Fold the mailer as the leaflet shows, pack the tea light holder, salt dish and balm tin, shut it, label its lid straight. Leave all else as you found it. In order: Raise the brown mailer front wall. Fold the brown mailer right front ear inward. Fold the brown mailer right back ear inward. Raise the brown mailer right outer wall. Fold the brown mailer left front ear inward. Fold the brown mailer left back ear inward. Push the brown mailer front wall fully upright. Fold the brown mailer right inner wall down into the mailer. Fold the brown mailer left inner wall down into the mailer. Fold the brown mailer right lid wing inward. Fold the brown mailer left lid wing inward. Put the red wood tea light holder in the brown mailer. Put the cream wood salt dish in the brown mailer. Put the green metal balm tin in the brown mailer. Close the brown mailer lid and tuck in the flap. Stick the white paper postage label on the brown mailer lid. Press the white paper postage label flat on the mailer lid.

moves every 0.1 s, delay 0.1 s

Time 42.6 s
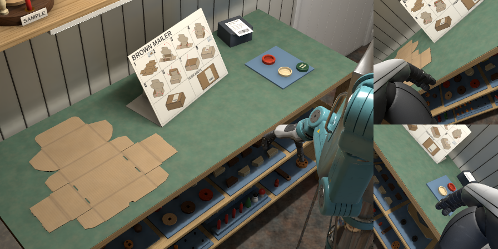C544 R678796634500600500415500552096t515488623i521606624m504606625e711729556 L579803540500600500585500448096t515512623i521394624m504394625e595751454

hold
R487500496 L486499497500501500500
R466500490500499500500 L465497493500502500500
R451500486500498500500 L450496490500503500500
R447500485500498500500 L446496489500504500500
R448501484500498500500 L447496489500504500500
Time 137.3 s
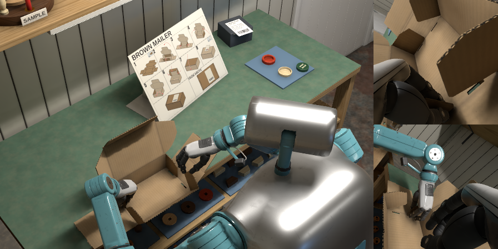C544 R506812524469595498406469488009t515535624i521559625m504559626e594821556 L451847523480597516432498427000t515462624i520451625m504449624e468821439

R514532486499483497500
R509538490499489498500
R504542496500495499500
R498536503500498499500
R493526510
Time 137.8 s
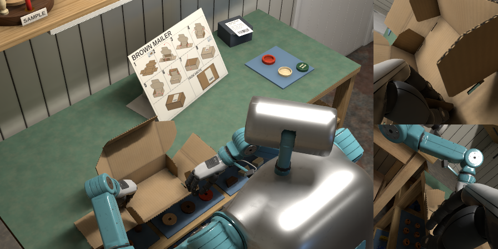C544 R512831519474596491409472468009t515535624i521559625m504559626e606825554 L451847523480597516432498427000t515462624i520451625m504449624e468821439

R488514515
R485505518
R483501520
R485503520
R489502513
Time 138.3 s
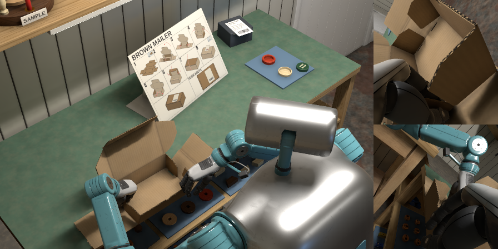C544 R506836527474596491409472468009t515535624i521559625m505558625e603823556 L451847523480597516432498427000t515462624i520451625m504449624e468821439

R495500506m499501500
hold
hold
L498514499498500501500
L499515498503500505500
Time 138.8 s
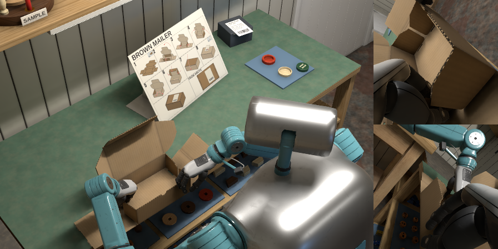C544 R504836529474596491409472468009t515535625i521559625m504559625e603823556 L451847523480597516432497427000t515462624i520451625m504449624e468821439

L499515497509500509500
L499516496512500511500
Rm500501501 L499516496512499512500
L499517497512499512500
L499516497513500512500
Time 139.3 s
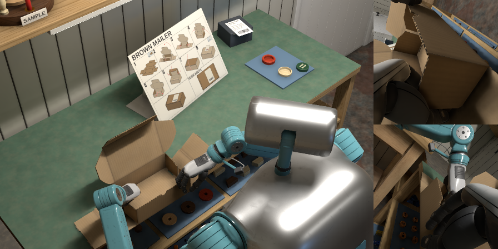C544 R504836529474596491409472468009t515535625i521559625m504559626e603823556 L451847523463586534433500426000t514463624i520452625m504449624e474827427

L499516497513500513500
L499516497511499512500
Rm500501500 L498515498506499508500
hold
hold
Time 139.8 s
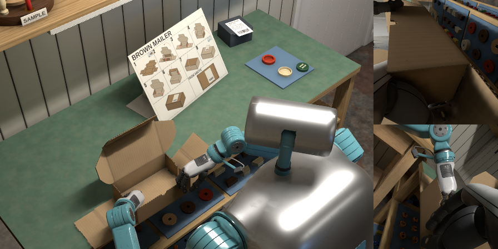C544 R504836529474596491409472468009t515535625i521559625m504559626e603823556 L451847523449570550433503426000t514463624i520452625m504449624e480830418

R511500496t500497500i500502501m501504500
R523499493499502501500t500492500i500508500m501511499
R528501500496508503500t500486500i500513500m500514499 L498515499
R526503510494513505500t500483500i500516500m500515500
R524505516494515506500t500483500i500517500m499515501 L497516499
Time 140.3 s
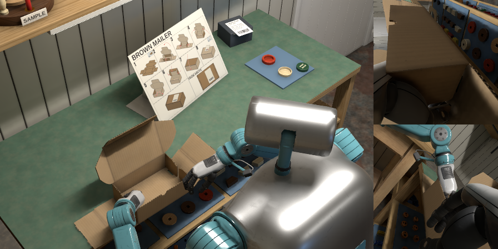C544 R513835528470595490408468476030t515525625i521569625m504571625e617824554 L451847523449570550433503426000t514463624i520452625m504449624e480830418

R523505517494515507500
R523505517494516507500m500505500
R524505518495516506500
R524506518495516506500
R523506518494516506500
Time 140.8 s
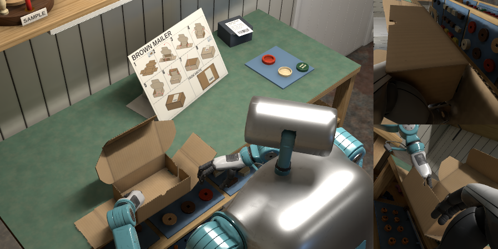C544 R526837538456589491410456507057t515511625i521583625m504583625e640823544 L451847523449570550433503426000t514463624i520452625m504449624e480830418

R521505518494516507500
R519504521495514506500
R517504524497509503500
R514503527
R512502530500501500500
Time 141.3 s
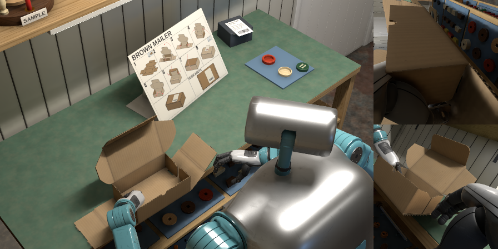C544 R537839549446584494419450530057t515511625i521583625m504583625e654818538 L451847523449570550433503426000t514463624i520452625m504449624e480830418

R510501531
R507501530
R504501529
R496502526
R486503523
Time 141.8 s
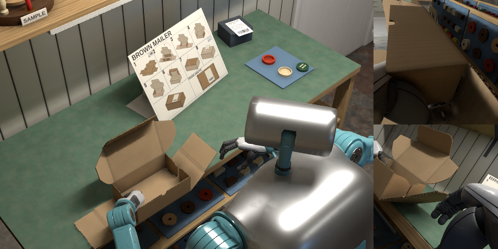C544 R541839564446584494419450530057t515511625i521583625m504583625e656806550 L451847523449570550433503426000t514463624i520452625m504449624e480830418

R477504518
R474504514
R482503509
hold
R498501501
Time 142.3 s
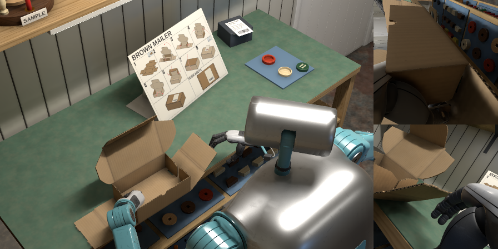C544 R531840571446584494419450530057t515511625i521583625m504583625e648811554 L451847523449570550433503426000t514463624i520452625m504449624e480830418

hold
R497500499
R490492495501498500500
R482483491502495501500
R478479489503494501500e482507508
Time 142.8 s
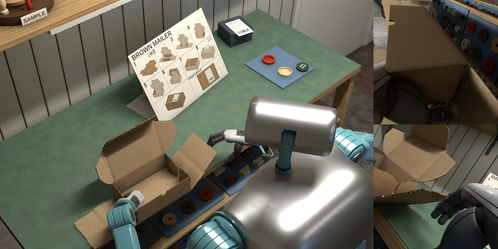C544 R528836569445583494419449527057t515511625i521583625m504583625e645812555 L451847523449570550433503426000t514463624i520452625m504449624e480830418

R477479488503493500500e479506509
R476479488504490500500e477500514
R475479489505488500500
R474482490505486500500
R474485491505485500500
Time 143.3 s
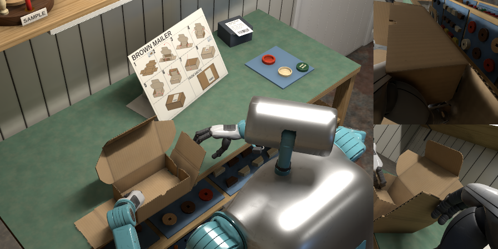C544 R516825562446584490416447507057t515511625i521583625m504583625e632812562 L451847523449570550433503426000t514463624i520452625m504449624e480830418

R473489492505483500500
R473492492505482500500
R471496491505482500500
R470500491504482499500
R470504492503482498500
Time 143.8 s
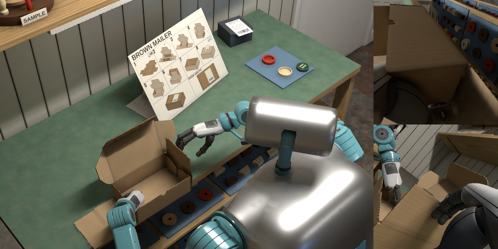C544 R502821556451585481419448475057t515511625i521582625m504583625e614809569 L451847523449570550433503426000t514463624i520452625m504449624e480830418

R471507493503482499500
R473513495502484500500
R477518497501486500500i500504501
R482521498502490500500
R486521499504493499500i500503500
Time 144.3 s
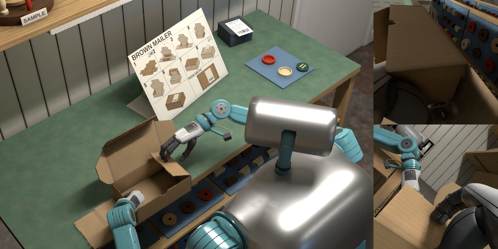C544 R490828553458586472429449452058t515511625i521584626m504583625e594810567 L451847523449570550433503426000t514463624i520452625m504450624e480830418

R489517498508497494500
R492512498511500490500i500499500
R495507499508501493500i500499500
hold
R499502501501500499500
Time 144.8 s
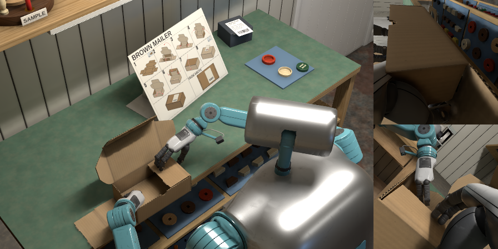C544 R488833552466592481426462444058t515510625i521584626m504583625e589807567 L451847523449570550433503426000t514463624i520452625m504450624e480830418

hold
hold
R498504501504501497500t500502500i500498500m500498500
R498506501508501494500t500505500i500496500m500495500
R498507501509501493500i500495500
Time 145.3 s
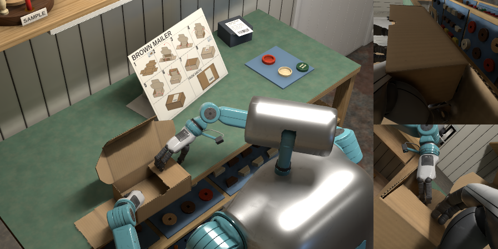C544 R488834553470595488424469443056t515512625i521582626m504582625e589805568 L451847523449570550433503426000t514463624i520452625m504449624e480830418

R499508501510501493500t500499500i500495500m500495500
R499509501510501494500t500506500m500499500
R499508501510502495500t500505499
R500508502510502496500t500507499i500496499m500498499
R500508502510502497500t500506499i500495499m500496499
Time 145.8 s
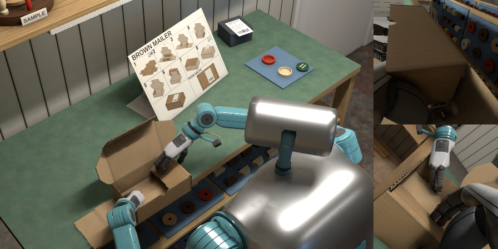C544 R489838554479597508420488441044t515519624i521578625m504578625e587802569 L451847523449570550433503426000t514463624i520452625m504449624e480830418

R499508502511502498500
R499508502511502499500t500504500i499496500m500497500
R500508502511501500500i499496500
R501507503511501502500t500503500i500496500m500498500
R501507503511502504500t500503500i500496500m500498500
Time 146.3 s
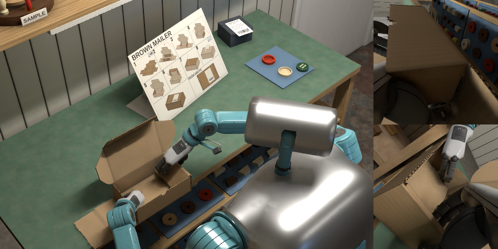C544 R489840555479594526419498441036t516523624i521574625m504574624e587802570 L451847523449570550433503426000t514463624i520452625m504449624e480830418

R501507503511502505500t500503500i500496500m500497500
R501507503511501505500t500503500i500496500
R500505502509500504500i500495499m500497500e506503500
Rt500503499e503500501
R499502502i500496499m500498500
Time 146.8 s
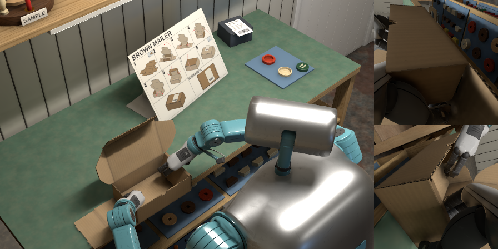C544 R490842556472587541418501443028t516527624i521571625m504570624e591804569 L451847523449570550433503426000t514463624i520452625m504449624e480830418

R499501501t500502499i500496500m500498500
R499501501500500500500t500502500
R499502501501500500500t500503500i499495500m500498500
R500503502504500502500t500504500i499494499m500498500
R500503502509500506500t500506499i500493499m500497500
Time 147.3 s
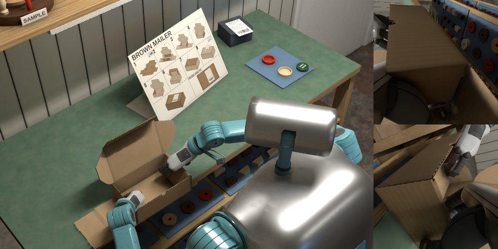C544 R490842556471585543418501443022t516531623i521568625m505568625e591805569 L451847523449570550433503426000t514463624i520452625m504449624e480830418

R500504502513499509500t500507498i500492498m500496499
R500504503515499510500t500507498i500491498m500495499
R500504503514499509500t500508498i499490498
R500502503511499506500t500509498
R500501504507500503500i499489498m500496499
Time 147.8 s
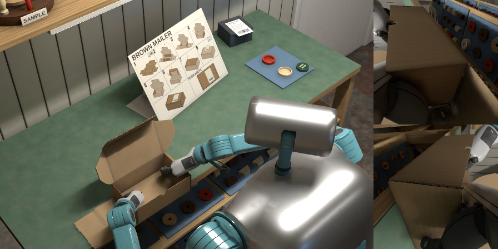C544 R490842556457568559419500441019t516533623i521568625m504566625e597811566 L451847523449570550433503426000t514463624i520452625m504449624e480830418

R500499505t501510497i499488497
R500498505t501511496i499486496m500495498 L498516499
R500497505
R500497505t501512496i499485496m500494498
Ri499484496
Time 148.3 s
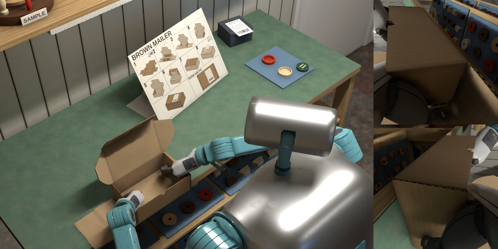C544 R490841557456566561420501441018t516534623i521568625m504566625e597811566 L451847523449570550433504426000t514463624i520452625m504450624e480830418

Rt501513495i499484495m500493497
Rt501514495i499483495
Rt501515494i499482494m500492497
Rt501516494
Ri499481494
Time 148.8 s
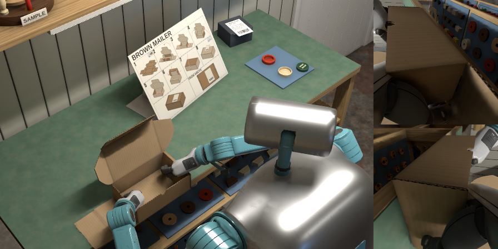C544 R490841557456566561419501441016t516536622i521567625m504565625e597811566 L451847523449570550433504426000t514463624i520452625m504450624e480830418

R500500504t501518493i500480494m500490497 L499502501499500499500t504476490i499514493m500506497
Rt501518493 L498506501494500497500t501490497i500506498m500502499
R500499502500500501500t501520492i499483494m500491497 L498511501489500494500t500501500i499500500m500499500
Rt501519492i499488496m501493498 L499512500485500491500t499501500i499499500
R499501500500500500500t502519492i499487496 L499510500484499490500t500501499i500495501m500497500
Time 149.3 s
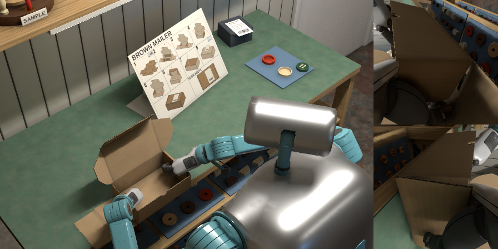C544 R490840558456566561419501441005t516540622i521558623m504560624e598811567 L451847523455579541433501426001t513467625i519453625m504449624e476828423

Rt502519492i499486495m501491497 L499508500484499489500t501500499i500495500m500497500
Rt502521491i499486495 L500506500484500489500t501502499i500493500m500494500
L500505500484500489500t501505500i501482500m500491501
L500504500485500490500t502505500i502480499
L500503500490500493500t501502500i503480500
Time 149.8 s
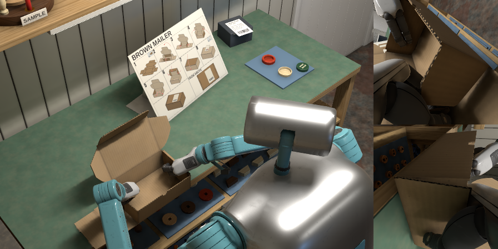C544 R490841558456566561419501441004t516539622i521558624m505559624e598811567 L451847523471594518433494426015t514472624i520444622m504440625e468822435

L501503500t501499500i503484501
Lt500496500i501492503m500499500
Li500496503
Lt500499500i500499503
R500502500t502519492i499488495 Lt501491498i500497502m500503500
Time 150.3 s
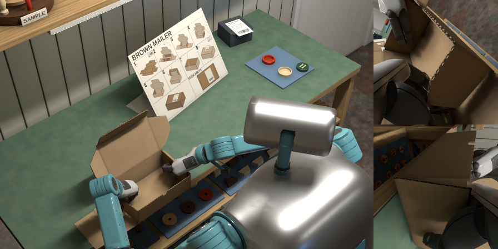C544 R490841558456566561419501441004t516539622i521558624m505559624e598811567 L451847523474595516433494426017t515470624i521437623m504438625e468821437

R500505500t502517493i499489496m500493497 Lt502482494i500502499m501506498
R500507500t502515494i499490496 Lt502478492i499506498m501507497
R500508499t501515495i499491497m500494498 Lt501487495i500504499m500505498
R500508500t501514495 Lt500496499i500501500m500504499
R500510500i499492497 Lt500498500i500500501
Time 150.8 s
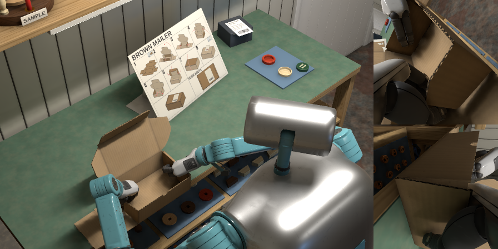C544 R490843558455565561419500441005t515538623i521557624m505559624e598812566 L451847523474595516433494426000t516455620i521440623m504442624e468821437

R500512500m500495498 Lt500500501i500498501m500503500
R500515501t503513495i500493498 Lt500502501i500497501
R500516501 Lt500503501i500496501
R500517501i500492497m500496499 Lt499503501i501495502m500502500
R500518501i500493497 Lt499503501i501494502m500501500
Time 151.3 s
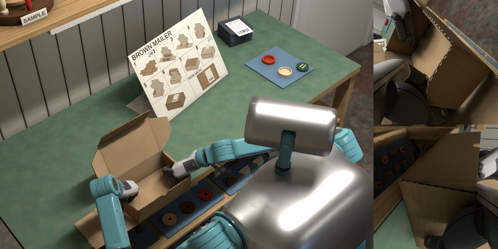C544 R490844557455566561419500441005t512537623i521556624m505558624e598812565 L451847523473595516433494426004t516460622i520439623m504444625e468821437

R501519502 Lt500503501m500500501
R501519502 Lt500502501
R501519502 Lt500505501m500494500
R501519502 Lt500505501
hold
